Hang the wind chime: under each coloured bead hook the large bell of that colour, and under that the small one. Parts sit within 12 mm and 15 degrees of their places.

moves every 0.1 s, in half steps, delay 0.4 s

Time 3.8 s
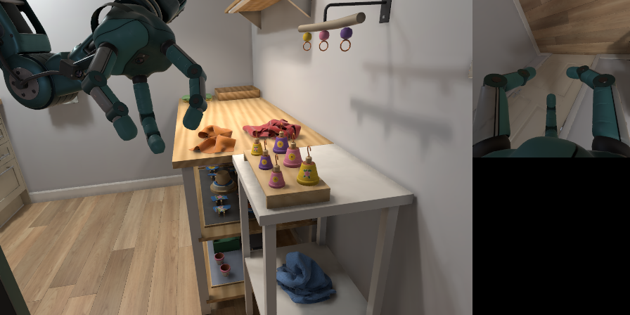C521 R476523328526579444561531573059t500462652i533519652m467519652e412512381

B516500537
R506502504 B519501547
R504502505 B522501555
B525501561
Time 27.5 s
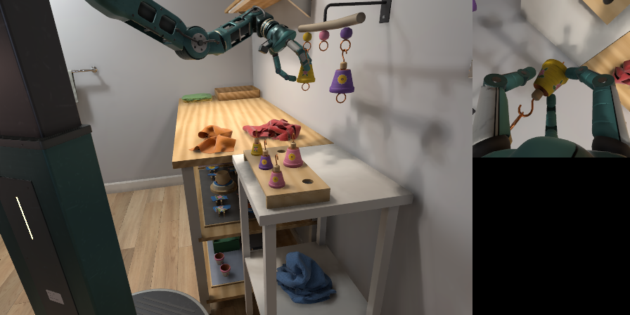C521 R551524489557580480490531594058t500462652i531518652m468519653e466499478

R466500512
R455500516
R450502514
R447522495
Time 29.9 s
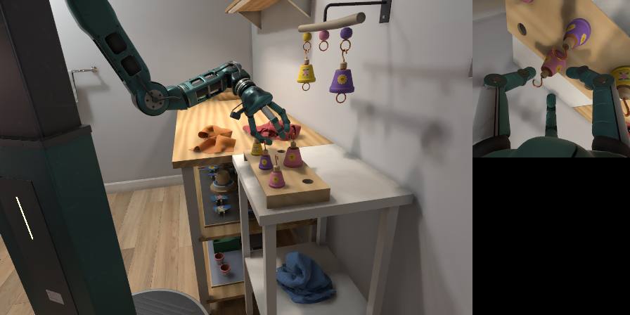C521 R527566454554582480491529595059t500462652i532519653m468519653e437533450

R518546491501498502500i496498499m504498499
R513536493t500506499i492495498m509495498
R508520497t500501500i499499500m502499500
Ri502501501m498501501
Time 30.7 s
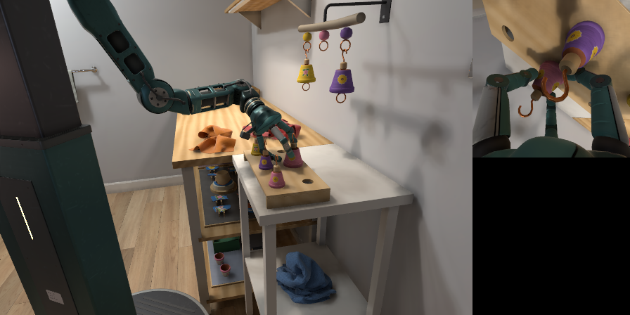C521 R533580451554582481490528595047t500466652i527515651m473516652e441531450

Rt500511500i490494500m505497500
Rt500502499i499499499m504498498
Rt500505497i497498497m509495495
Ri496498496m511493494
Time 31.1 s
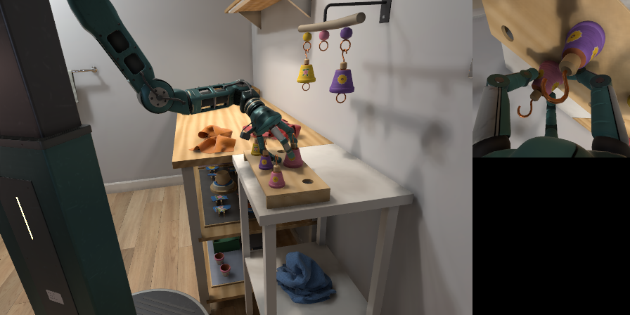C521 R533580451554582481490528595047t500468652i527516652m473516653e441531450

Rt500509497i494496497m513492495
R500500500t500510497m512493496
hold
hold
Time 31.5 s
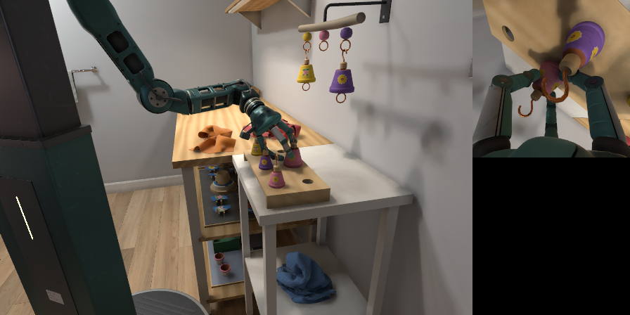C521 R533580451554582481490528595040t500470653i520512652m474515653e441531450

R500492500
R500482500
R500468500i499499500m511493496
R500454500
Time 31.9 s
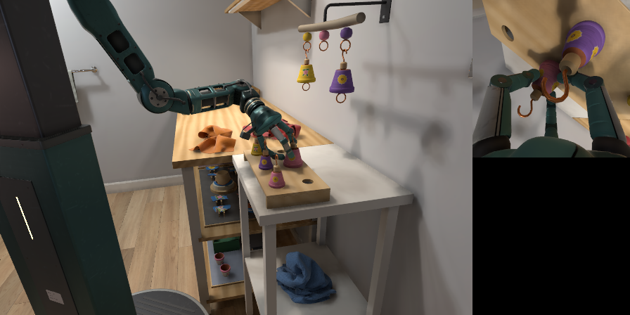C521 R533580451554582481490528595037t500469653i517510650m475514653e441531450

R499434503
R500420506499500498500
R509410514499500492500
R520406520498500488500i500499500m511492496
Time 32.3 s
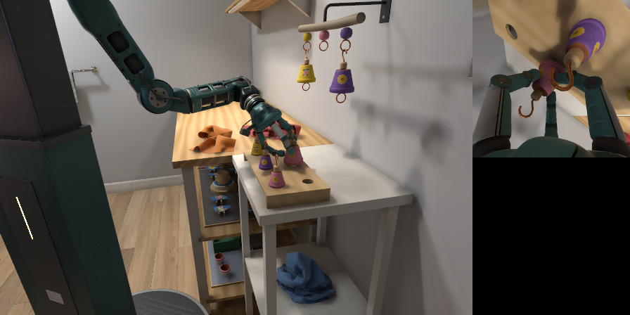C521 R533576451553582482489528595036t500470653i516509650m475514653e441532449

R529406528497500486500i500499500m511492496
R532406531499498485500i500499500m511492496
R532408531499498485500i500499500m511491496
R534412530498498484500i500499500m511491495
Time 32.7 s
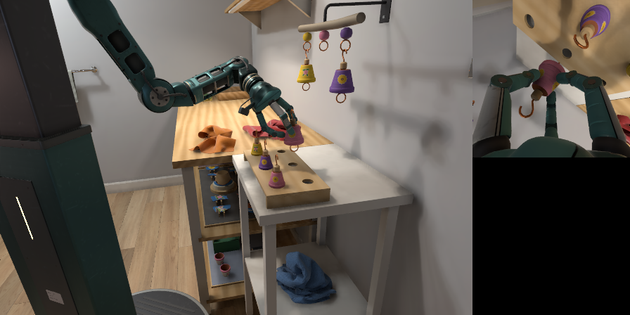C521 R534560453556581482490529595036t500470653i516509650m475514653e442531451

R535418526498498484500i500499500m510491495
R535426521497498486500i500499500m510491495
R535442515498498488500i500499500m510491495
R533460509499500490500i500499500m510491495
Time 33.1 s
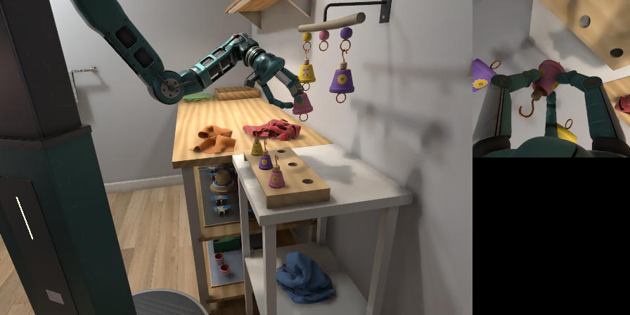C521 R540542458563576481492530595036t500470653i516509650m475515653e449526456

R522476503500500494500i500499500m510491495
R509488501i501499500m510491495
R503496501i501499500m510491496
Ri501499500m510490496
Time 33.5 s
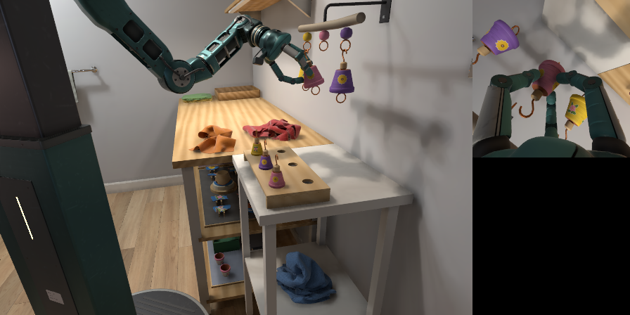C521 R548523464571567481494533594035t500470653i516509650m475514653e455520461

Ri501499500m510490496
Ri501499500m510490495
R502500499i501499500m510490495
R516500498501500504500i501499500m510490495
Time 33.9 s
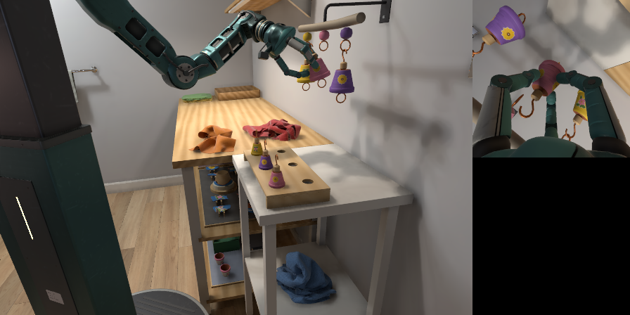C521 R552520464573565481495533594036t500470653i516509650m475514653e458518462

R529500498502500506500i501499500m510490495
R530500496502500506500i501499500m510490495
R524500491502500506500i501499500m510490495
R512502487500500506500i501499500m510490495
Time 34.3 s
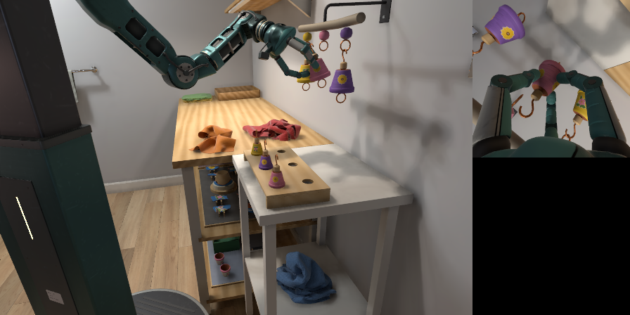C521 R552520464573566481495533594036t500470653i517510650m475514653e458518462

R503504484501500508500i501499500m510490495
R496508489501500515500i501499500m510490495
R493508492501500521500i501499500m510490495
R490508497502500525500i501499500m510490495
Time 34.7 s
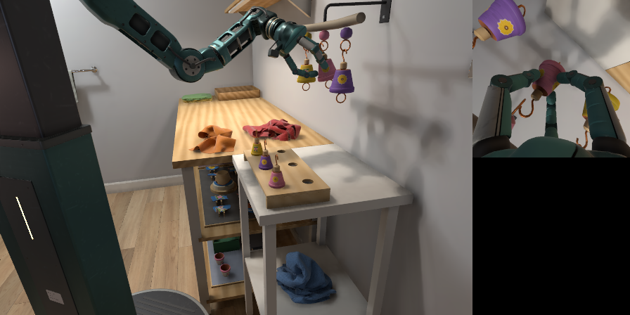C521 R558520463570569482494531595036t500470653i517510650m475514653e463514462

R491508499502500523500i501499500m510490495
R494504500501500515500i501499500m510490495
Ri497498499m510491496
Rm510491496
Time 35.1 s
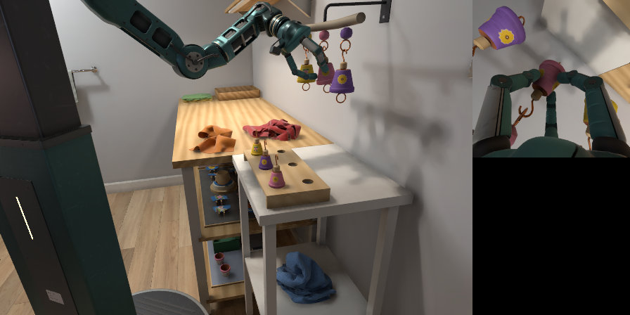C521 R557522461561578482490530595036t500470653i517510650m475514653e466511461

Ri499500500m510490496
Rt500507498m507492497
Rt500502499m503497499
Rt500499500m499500500
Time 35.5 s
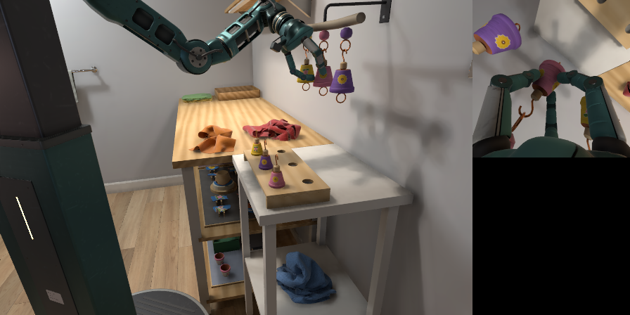C521 R556523461553583483487528595036t500470653i517510650m475515653e468508462

Rt500499500i502501500
Rt500498500i503502500m498501500
Rt500498500i503502500
Rt500494500i508504501m495503499
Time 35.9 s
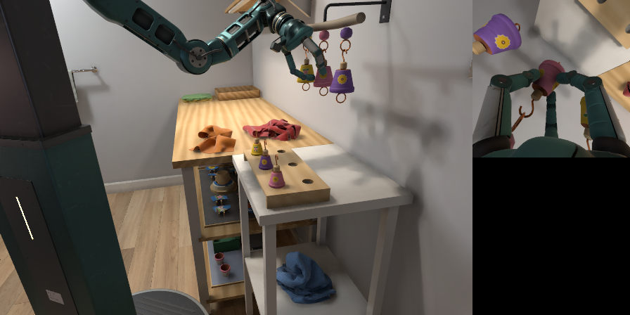C521 R556524461553583483487528595036t500470653i516509650m474515653e468508462

Rt500494500i512507502m494503499
Rt500497500i511507502
Ri508505502m498501500
hold
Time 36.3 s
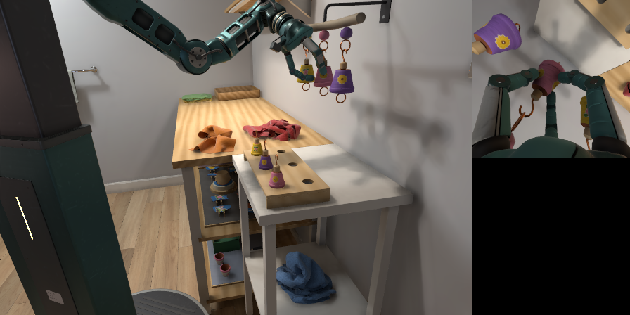C521 R556523461554583483487528595042t500467653i519511650m472516653e468508462

hold
R482502504i501501500
R465502510t500504500i497498500m503498500
R454500514t500506500i495497500m505497500
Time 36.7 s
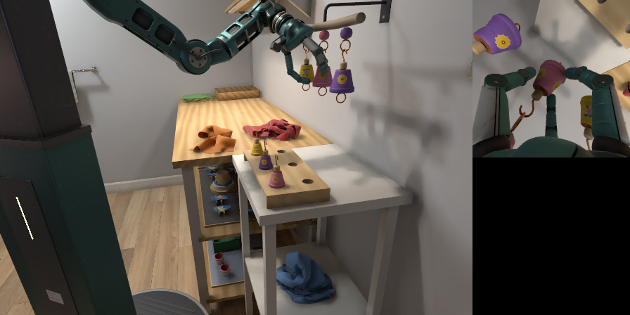C521 R556523461554583483487528595058t500462653i531518652m467519653e468508462

R448502514
R437520508t500504499i496497499m505497499
R429540498498498501500t500501500i499500500m502499500
R431560484498496501500
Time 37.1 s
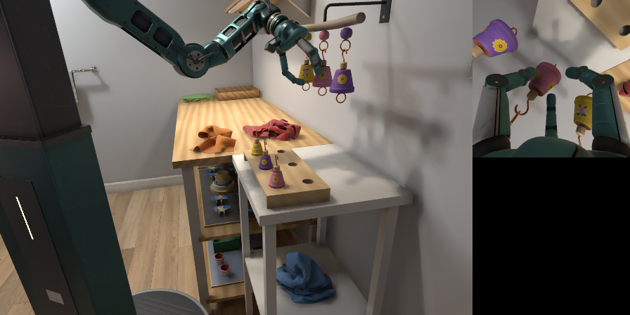C521 R551524462554583483487528595055t500464653i531518653m469518653e466511462

R434574475501496502500
R436578470501496502500
R438578469501496502500
R439580471
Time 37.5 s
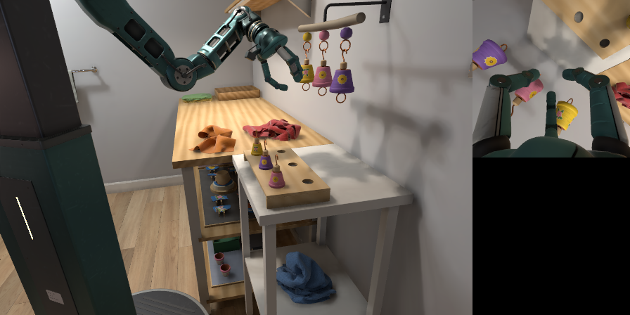C521 R537530463554582483486528595045t500469652i526515652m473515652e456519461

R439578471501496502500
R441576472
R444570473499496503500
R454558478
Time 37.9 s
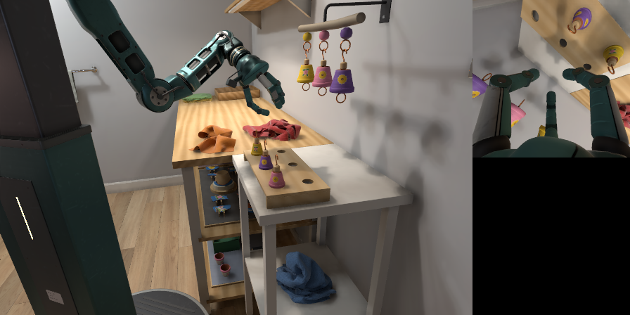C521 R523547457554583485483528595046t500469653i527515653m473516653e440531452

R467542484500498500500
R482526492
R490514497
hold
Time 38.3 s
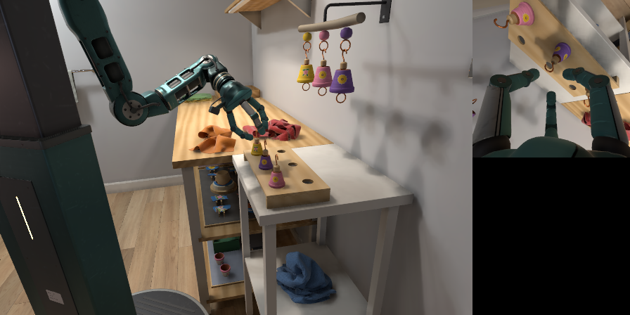C521 R510563451553584487480528594046t500469653i527515653m473516653e424538443

hold
hold
R506518498
R514536497501498502500
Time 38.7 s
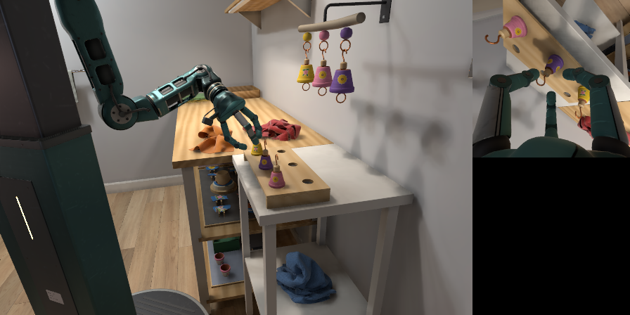C521 R507568449553584487479528594046t500469653i527515653m473516653e418539439

R518548496
R520552495t500503500i498499500m502499500
R518546496t500504499i495497499m505497499
R514534497t500502500i498499500m502499500
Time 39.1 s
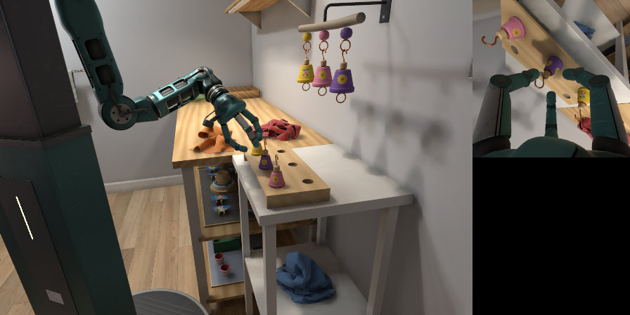C521 R507570449553584487479528594046t500469653i527515653m473516653e418539439

R506520500
R502506499
hold
Rt500503500i498499500m503499500
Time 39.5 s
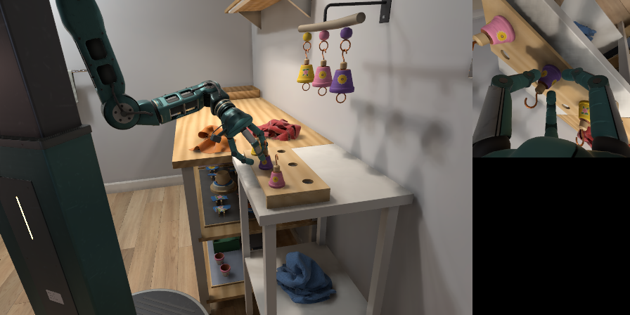C521 R511581448553584488478527594040t500471652i524514652m476514652e419539439

Rt500509500i493496500m507496500
Rt500512500i490494500m511494500
Rt500513500i489494500m508495500
Rt500503498i499499499m504498498
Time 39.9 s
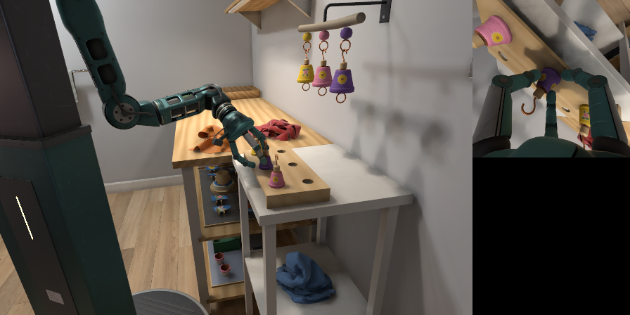C521 R512582448553584488478527594040t500471653i524514652m476514653e420539440

Rt500505496i498499497m508495495
R501504502t500506495i498499496m511494493
Rm510494495
Ri499499499m509495496
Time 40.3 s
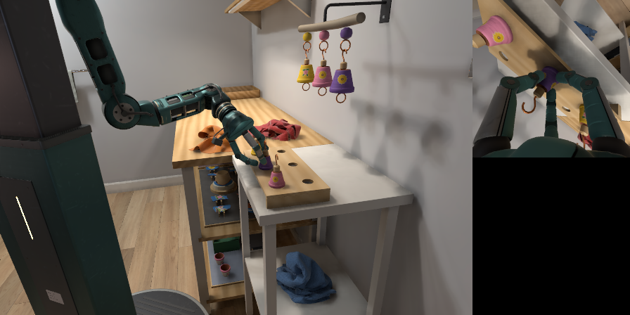C521 R512582448553584488479527594026t500478655i515508653m478512655e420539440

hold
hold
R500492500
R500480500
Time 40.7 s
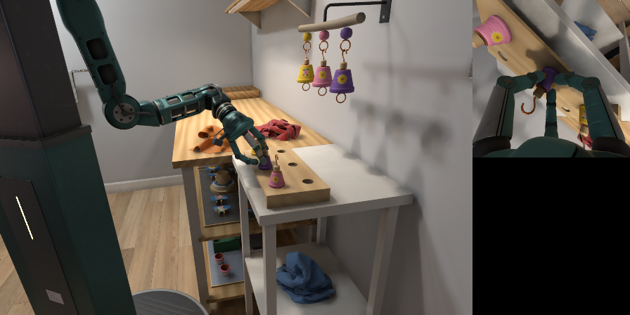C521 R512582448553584488478527594025t500476653i513507649m480512653e420539440

R500468500
R502456499
R511442494501500497500
R528436488500500494500
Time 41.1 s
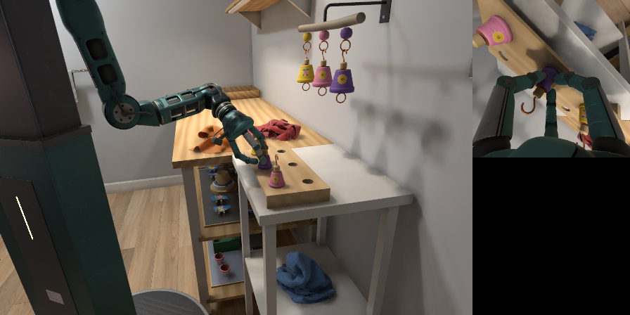C521 R512581448553584488478527594025t500477653i513508649m480512653e420539440

R553446477500498489500
R577458466502498487500
R588464462503498484500
R589464464503498484500
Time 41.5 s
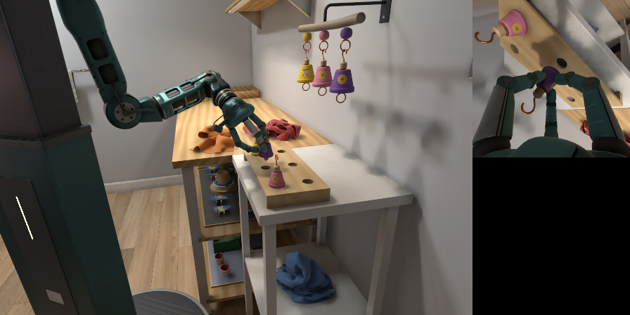C521 R514570447554583488479527594025t500477653i513508649m480512653e421538440

R586464467503500484500
R582466473503500484500
R575468484503498484500
R568472495501498485500
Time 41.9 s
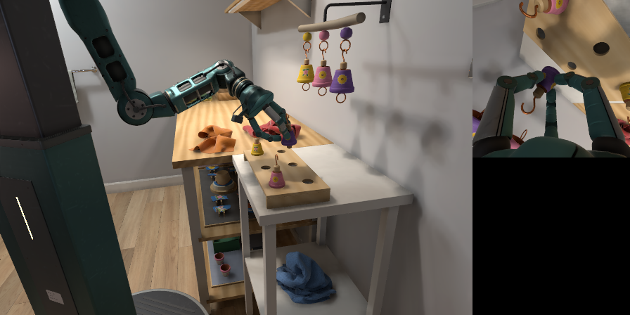C521 R530561440562578490480528594025t500477653i513507649m480512653e429537441

R558476503500500489500
R547480507501500491500
R527488505502500493500
R511494502
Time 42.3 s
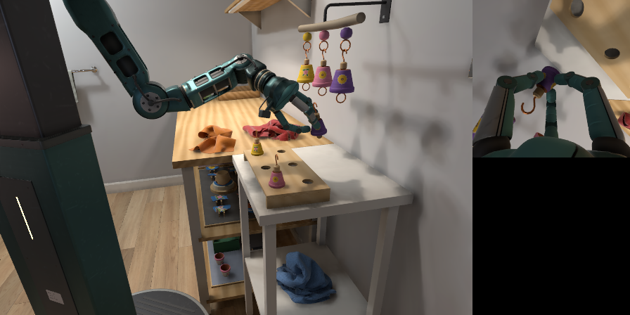C521 R548554435570571493482528594025t500477653i513507649m480512653e441533441

hold
R500498500
hold
hold
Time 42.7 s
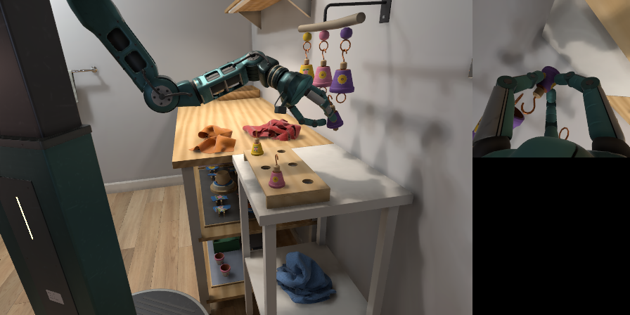C521 R557550436574567493484528595025t500477653i513507649m480512653e448530442

R517498500499504498500
R532498501497506497500
R528500496496506499500
R517502490496504499500
R507504485495502504500
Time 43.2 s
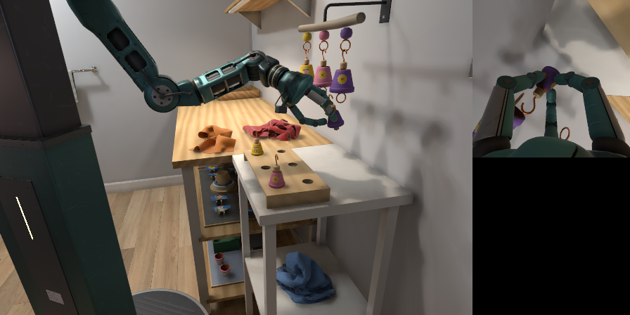C521 R557550436574567493484528595025t500477653i513507649m480512653e448529442

R501506485494502508500
R495508487495502517500
R491508493496500525500m507495497
R490508497497500527500
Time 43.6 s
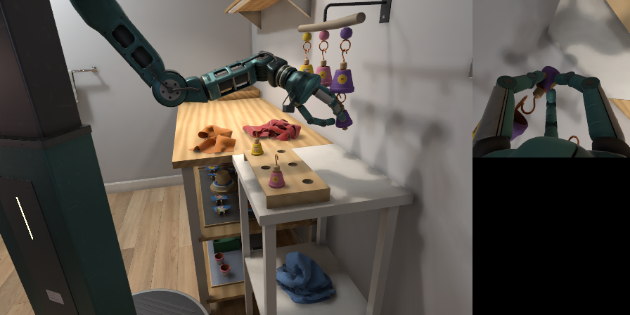C521 R563550435575566488488531594025t500477653i513507649m480512653e454526444

R491508499498500524500
R493504498499500515500
hold
hold
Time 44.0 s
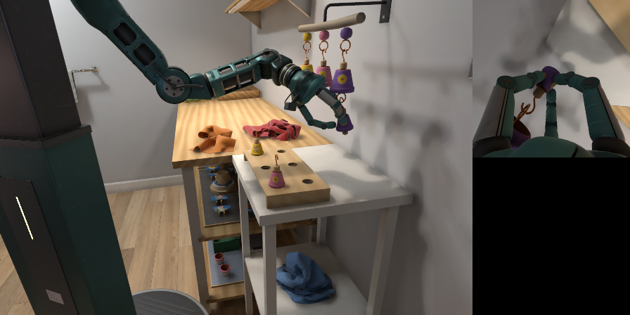C521 R562552432566574485485532593025t500477653i513507649m480512653e457524444

hold
Rt500505498m506496497
Rt500502499m502499499
Rt500499500m499500500
